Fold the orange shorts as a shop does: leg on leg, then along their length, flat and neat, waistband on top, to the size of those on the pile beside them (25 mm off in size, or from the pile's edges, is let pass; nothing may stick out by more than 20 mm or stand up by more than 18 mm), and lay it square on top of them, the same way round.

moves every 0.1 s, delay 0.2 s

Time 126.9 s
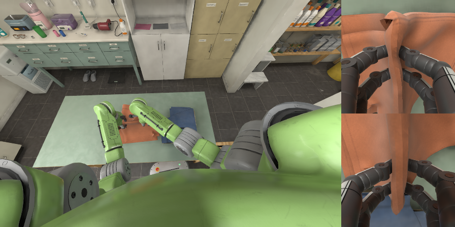C563 R457690331498599511488489599004t518494646i518513645m482509647r482490646e518621277 L414689326499599511488489599003t518504646i518484646m482487646r482507646e444634248 E488563

R500483499504500500500 L499482499504500500500
R500483499504500501500 L500483499504500501500
R501483499504500501500 L500483498504500501500
R502484498504500500500 L501482499504500501500m500540474
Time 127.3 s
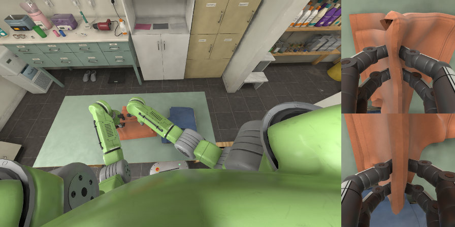C563 R456682331498599517488483598004t518494646i518514645m482509647r482490646e520619275 L414682326498599516489484598003t518504646i518484646m482487646r482507646e445633246 E488563

R502483499504500500500 L501484498504500501500
R502484499503500500500 L500484499504500501500
R501485499503501501500 L500485498503500500500
R501486499504501501500 L500485499503500500500
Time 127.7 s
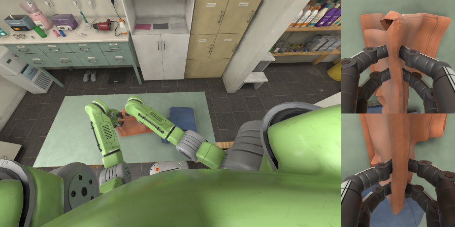C563 R456675331498598522488478597004t518494646i518514645m482509647r482490646e521618273 L414675326497598522489478597003t518504646i518484646m482487646r482507646e446632244 E488563

R502487499504500500500 L501486499503500500500
R502486499503500500500 L501487499503500501500
R502487498503500500500 L501487498503500501500
R501488498503500500500 L500487499503500501500
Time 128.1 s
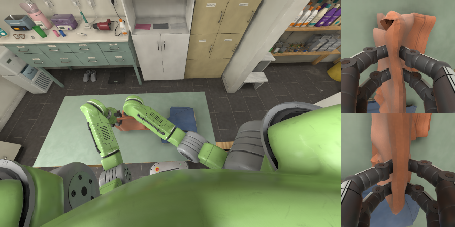C563 R456670331497597526488474596004t518494646i518514645m482509647r482490646e522618272 L414670326498597525489475596003t518504646i518484646m482488646r482507646e446631243 E488563

R501490499503500500500 L500489499503500500500
R501493499
L501497499
L501499499
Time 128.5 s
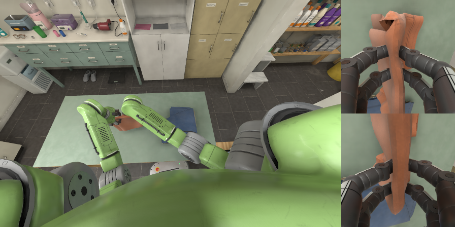C563 R456666331497596529488470595004t518494646i518514645m482509647r482490646e522617271 L414666326497596529489471595003t518504646i518484646m482488646r482507647e446631242 E488563

hold
hold
hold
hold
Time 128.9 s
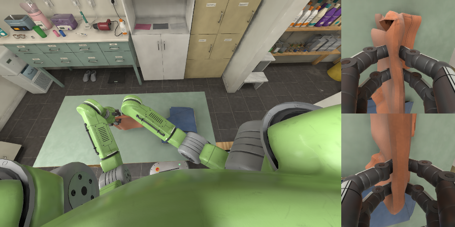C563 R456666331497596529488470595004t518494646i518514645m482509647r482490646e522617271 L414666326497596529489471595003t518504646i518484646m482488646r482507647e446631241 E488563

hold
hold
hold
hold
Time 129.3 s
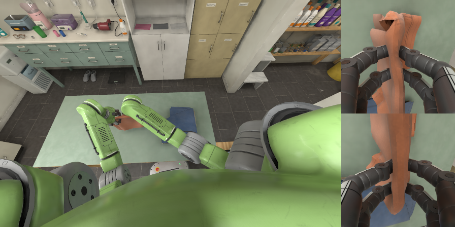C563 R456666331497596529488470595004t518494646i518514645m482509647r482490646e522617271 L414666326497596529489471595003t518504646i518484646m482488646r482507647e446631241 E488563

hold
hold
hold
hold
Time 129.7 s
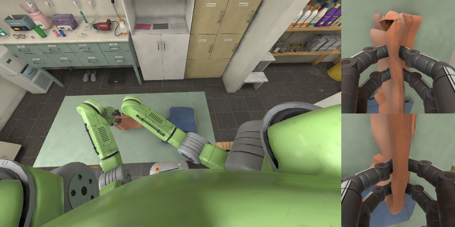C563 R456666331497596529488470595004t518494646i518514645m482509647r482490646e522617271 L414666326497596529489471595003t518504646i518484646m482488646r482507647e446631241 E488563

hold
hold
hold
hold
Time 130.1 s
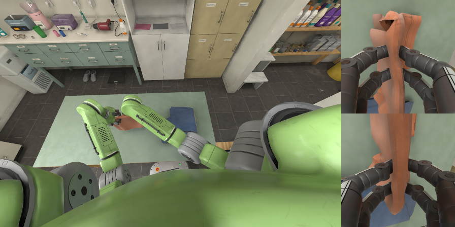C563 R456666331497596529488470595004t518494646i518514645m482509647r482490646e522617271 L414666326497596529489471595003t518504646i518484646m482488646r482507647e446631241 E488563

hold
hold
hold
hold
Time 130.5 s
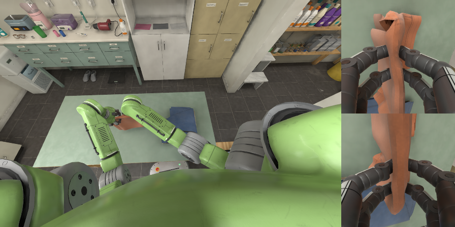C563 R456666331497596529488470595004t518494646i518514645m482509647r482490646e522617271 L414666326497596529489471595003t518504646i518484646m482488646r482507647e446631241 E488563

hold
hold
R502494499502500501500 L501494499502500501500
R502489499503500501500 L501488499504500501500
R501485498504500501500 L501484498504500501500
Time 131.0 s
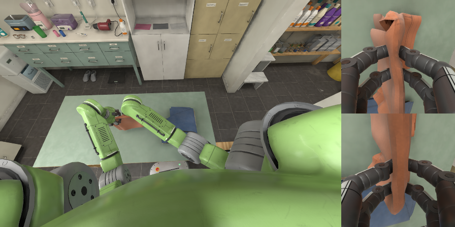C563 R456666331497595530488470595004t518494646i518514645m482509647r482490646e523617271 L414666326497596529489470595003t518504646i518484646m482488646r482507647e447631241 E488563

R501484498504501501500 L500484498504499500500
R501484498504500501500e501501498 L500484498504499500500e500498499
R501484499504500500500e500501498 L500484499504500501500
R501487499504500500500 L501486499503500501500
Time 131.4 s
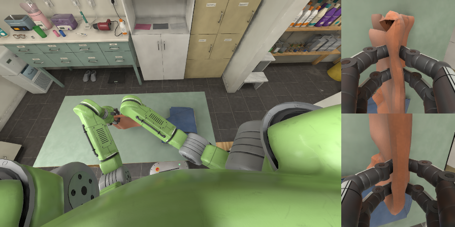C563 R456661331496594534489466593004t518494646i518514645m482509647r482490646e523616270 L414660326496594534489466593003t518504646i518485646m482488646r482507647e447630240 E488563

R502489500 L501489499503500500500
R502493500 L501493499
R502496500501499500500 L501496498500499500500
R502498501500497500500 L502498497499497500500
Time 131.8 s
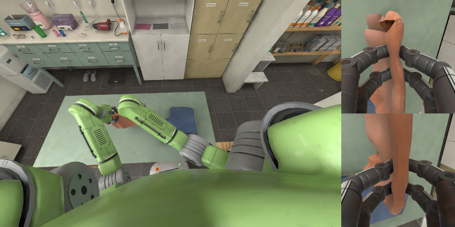C563 R456655331495592538489462592004t518494646i518514645m482509647r482490646e524616269 L414655326496592538489462592003t518504646i518485645m482488646r482507647e447630239 E488563

R502499503500495500500 L503498496498495500500
R503498506500493500500 L504498495497493500500
R503498507499491500500 L505498494497491500500
R503498508499489500500 L506498493496489499500
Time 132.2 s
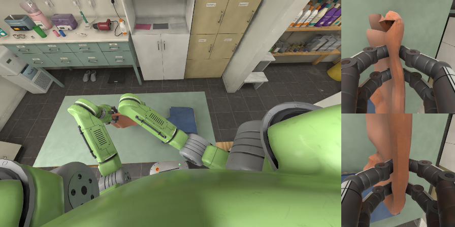C563 R456654332494592538485462591004t518494646i518514645m482509647r482490646e524616269 L414654325495593537486462592003t518504646i518485645m482488646r482507647e447629239 E488563

R503499509499488500500 L507498492495487499500
R503499510498486500500 L509499491494485498500
R502498512498484500500 L510498490494484498500
R501498513498483499500 L510498490494484497500t501473482
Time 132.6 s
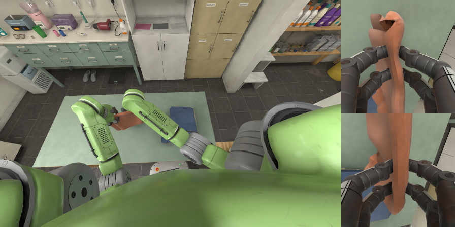C563 R457654336488593535469463588004t519494646i518514645m482509647r482490646e525617271 L416654322490595529469469590003t517504646i518485646m482488646r482507647e448628239 E488563

R501499512499483499500 L511498490494483496500
R500499512498483499500 L512499491493482496500
R500498511498483499500 L513499491493483496500
R499497511498484499500 L513499492494484495500
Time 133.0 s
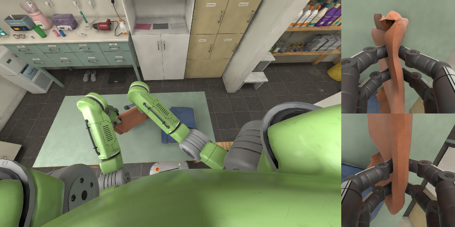C563 R457654341483594529451466581003t519494646i518514645m482509647r482490646e524616274 L420653319489597520450477584003t517504646i518485646m482488646r482507647e448626240 E488563

R499499510499485499500 L513499492495485495500e500488503
R499499508499486498500e494499512 L512499493495486495500e500486501
R499498507499487498500 L512499494495487495500
R499499507498487498500 L513500494495487494500
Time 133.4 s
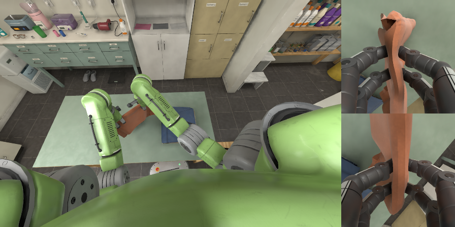C563 R456655345478595521432470567003t519494646i518514645m482509647r482490646e521615280 L425654315492599508429489570003t517504646i518484646m482488646r482507647e448622241 E488563

R498499506498487498500 L512499495496487494500
R498498506498488497500 L512500495496488494500
R499499505498489497500 L512499495496488495500
R498499505499488497500 L513499495497488494500
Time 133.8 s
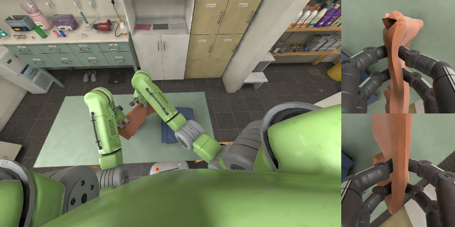C563 R455655348478596515421474555003t519494646i518513645m482509647r482490646e519615284 L430655313498600502418497558003t517504646i518484646m482488646r482507646e447620242 E488563

R499499504499488497500 L513499496497488494500
R498498504499489497500 L512500496497489494500
R499498504498489497500 L512500496497490494500
R499499503499489496500 L512500497498490493500
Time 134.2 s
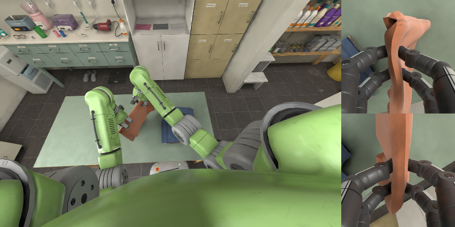C563 R454655350481598509411479541003t519494646i518513645m482509647r482490646e515611289 L436655311507600497409508541003t517504646i518484646m482488646r482507646e447617242 E488563

R499499503499490496500 L512499498498490493500
R498499502499490496500 L512500497498490494500
R498499502499491497500 L512500497498490494500
R499499501500491497500 L512500498499491494500
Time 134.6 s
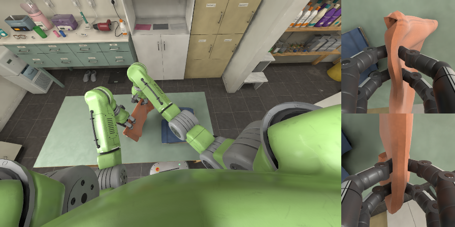C563 R453655352486599504405485527003t519494646i518513645m482509647r482490646e512608293 L440655311517598495406517528003t517504646i518484646m482488646r482507646e447615242 E488563

R500499501500491496500 L511499498499491494500
R499499501499492496500 L511499498499491494500
R499499501499492496500 L510500498499492494500
R500499501500492497500 L510500499500493494500
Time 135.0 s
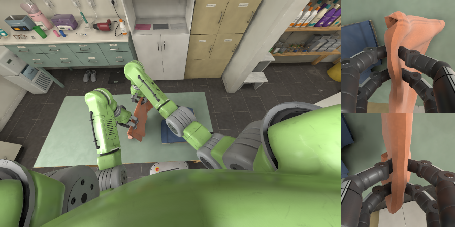C563 R452655353490599502402490516003t519494646i518513645m482509647r482490646e510607295 L444655310524597496404524517003t517504646i518484646m482487646r482507646e448616241 E488563

R500499500500493497500 L509500499500493494500
R500499500500494497500 L509499498500493495500
R499499500500494497500 L509500498499494495500
R500500499500494497500 L509500499500494496500e501503499
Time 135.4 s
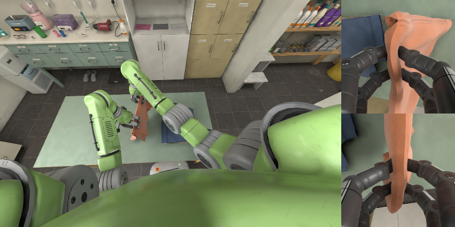C563 R452656353495600500400495506003t519494646i518513645m482509647r482490646e507604297 L448655310532595498406532506003t517504646i518484646m482487646r482506646e448618240 E488563

R500499499500495498500 L507500499500495496500e501502497
R500499499500497499500
hold
L502499499500499500500
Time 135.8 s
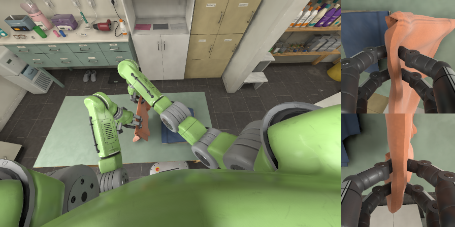C563 R451655353499600500400499498003t519494646i518513645m482509647r482490646e505603298 L452655310538593501407538499003t517504646i518484646m482487646r482506646e448620239 E488563

hold
hold
hold
hold
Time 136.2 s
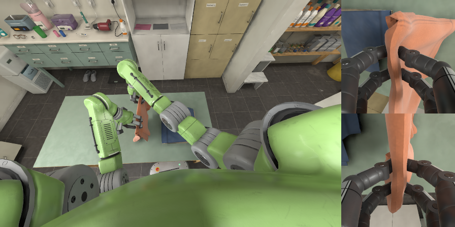C563 R451655353500600500400500497003t519494646i518513645m482509647r482490646e505603298 L452655310538592501408538497003t517503646i518484646m482487646r482506646e448620238 E488563

hold
hold
hold
R503502499 L503502499
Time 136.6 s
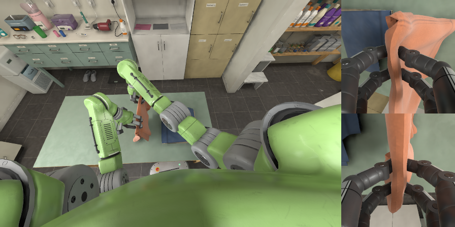C563 R451655353500600500400500497003t519494646i518513645m482509647r482490646e505603298 L452655310538592501408538498003t517503646i518484646m482487646r482506646e448620238 E488563

R505505499 L505506499500500501500
R507508499500500501500 L506508499e501504498
R507508500 L507508499500499502500e501502497
R508509500 L508509499500499502500
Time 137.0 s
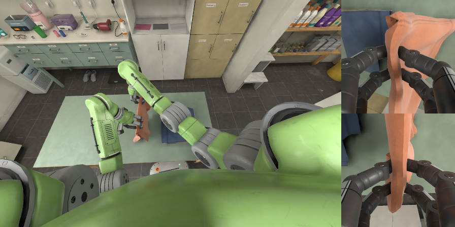C563 R452657353500600500400500497003t519494646i518513645m482509647r482490646e506604298 L453657310538593501407538498003t517503646i518484646m482487646r482506646e448621238 E488563

R508509499500499501500 L508509499500500502500
R509510499501499502500 L508510499500500502500
R510511500500500502500 L509510499500500502500
R511511500500500502500 L511511499500499502500
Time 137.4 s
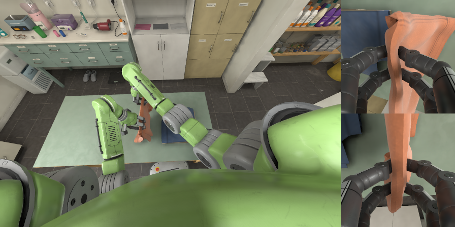C563 R454660353498600499400498497003t519494646i518513645m482509647r482490646e507607297 L455660310535593501407535498003t517503646i518484646m482487646r482506646e449623237 E488563

R510510499500500503500 L511511499500499502500
R512511499 L511511499500500502500
R512511500500500502500 L512511499
R513511500500499502500 L513511499500500501500
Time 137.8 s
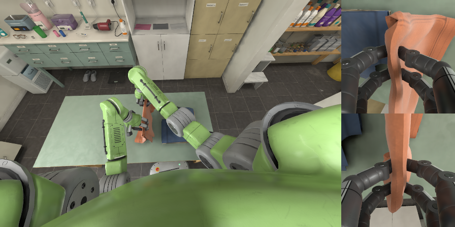C563 R458665353495600500400495497003t519494646i518513645m482509647r482490646e511611295 L459665310533595501405533497003t517504646i518484646m482487646r482506646e449626236 E488563

R513511500500499503500 L513511499500499502500
R513511499500500503500 L514510499
R514510499500500503500 L514510499
R515510500500500503500 L514510500500500501500
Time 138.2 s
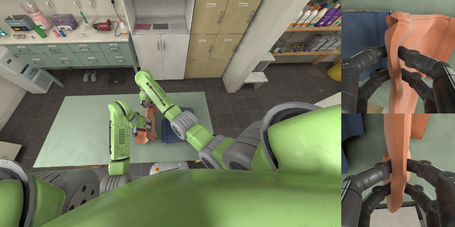C563 R463670354492600500400492497003t519494646i518513645m482509647r482490646e516615294 L463670311530595501405530498003t517504646i518484646m482487646r482506646e449629235 E488563

R515510500500500503500 L514510500
R516510499500500504500 L515510499
R516508500500500504500 L515508499501499501500
R516507499500500503500 L516507499
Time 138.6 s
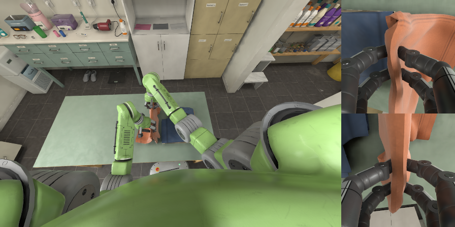C563 R469675354487599500401487497003t519494646i518513645m482509647r482490646e522620290 L470675311529596500404529498003t517504646i518484646m482487646r482506646e449631235 E488563

R516506499500500503500 L515506499
R516505500500499503500 L515505499500500500500
R515504500500499503500 L515504499500500501500
R514503500500500503500 L515503500
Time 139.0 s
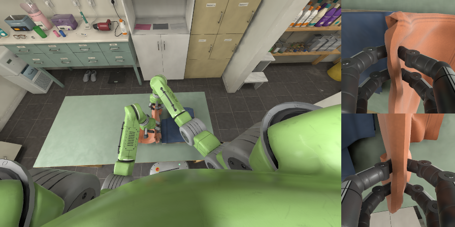C563 R474678354483599499402483497003t519494646i518513645m482509647r482490646e525622288 L475678311527596501404527497003t517504646i518484646m482487646r482506646e449633235 E488563

R514503500 L514502500
R514502499500500502500 L513502499
R513501499500499502500 L513502499500500501500
R513501499500500502500 L512501499
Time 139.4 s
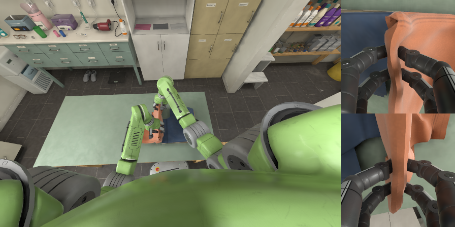C563 R480680354479598499402479497003t519494646i518513645m482509647r482490646e529624286 L481680311526596501404526498003t517504646i518484646m482487646r482506646e449634237 E488563

R512501500500500502500 L512500499
R511501499 L511500499500499500500
R509501499500500501500 L509500499500499501500
R505500500 L506500499
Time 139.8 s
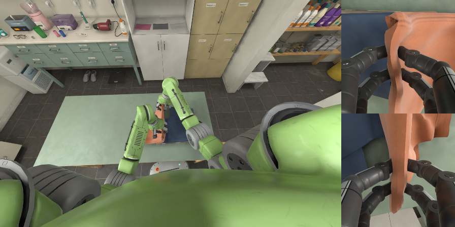C563 R485681354476597499403476497003t519494646i518513645m482509647r482490646e532625285 L486681311525597501403525498003t517504646i518484646m482487646r482506646e449634238 E488563

R502499499 L502499499
hold
R500499499
hold
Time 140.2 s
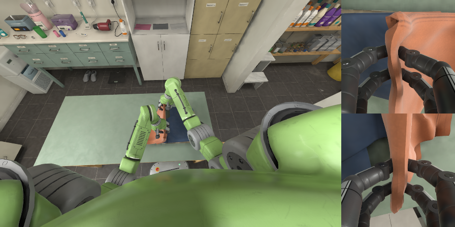C563 R487681354475597499403475497003t519494646i518513645m482509647r482490646e533626284 L488681311524597501403524497003t517504646i518484646m482487646r482506646e449634239 E488563

hold
hold
R500499499 L500500499
hold
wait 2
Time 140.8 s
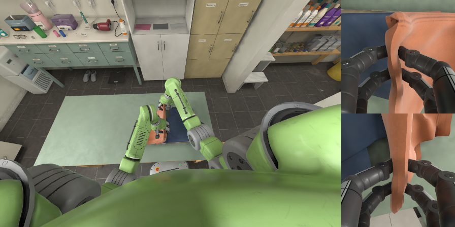C563 R487681354476597499403476497003t519494646i518513645m482509647r482490646e533626284 L488681311524597501403524497003t517504646i518484646m482487646r482506646e449634239 E488563

R500499499500499501500
hold
hold
hold
hold
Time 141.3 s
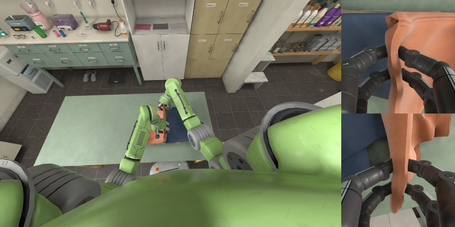C563 R487681354475597499403475497003t519494646i518513645m482509647r482490646e533626284 L488681311524597501403524497003t517503646i518484646m482487646r482506646e449634239 E488563

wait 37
R503499499500500501500 L503499499
R507498499500500502500 L506498499
R510498499500500502500 L509497499500500501500
R510497499500500503500 L510497498
R511497499500500503500 L511498499500499501500
R512498499500500504500 L512498499500499501500
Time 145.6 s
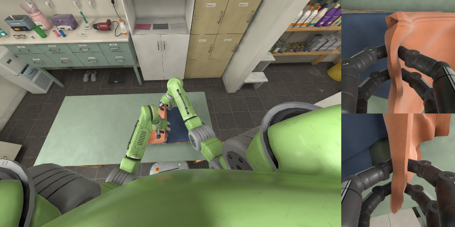C563 R490681354473596499404473497003t519494646i518513645m482509647r482490646e535626283 L491681311523597501403523498003t517503646i518484646m482487646r482506646e450634240 E488563

R512498499500499504500 L512498499500500502500
R513498500500499504500 L513498499
R514499499500500504500 L513498499500500501500
R514499499500500504500 L514498499500499502500
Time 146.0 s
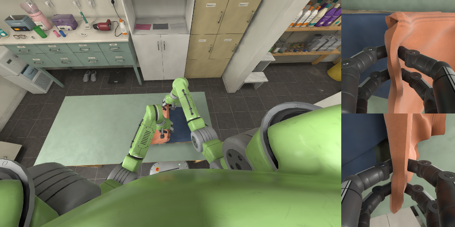C563 R494680354468595499405468497003t519494646i518513645m482509647r482490646e537627282 L495680311522598501402522497003t517504646i518484646m482487646r482506646e451634242 E488563

R514499499500500505500 L515498499
R515499499500500505500 L515499498500500502500
R516500499500500506500 L515500498
R516500499500500506500 L515500499500500502500
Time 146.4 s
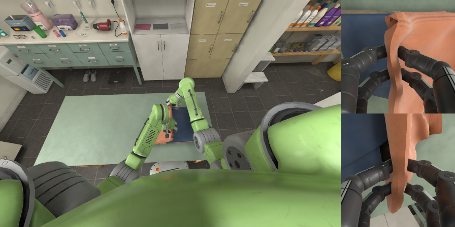C563 R499680355463593499407463497003t519494646i518513645m482509647r482490646e540627280 L500680312519598501402519497003t517504646i518484646m482487646r482507646e453634244 E488563

R515501499500500506500 L515501499
R514502500500500505500 L514501499500500502500
R514502500500500505500 L513501499
R513502499500499505500 L513501499500499502500
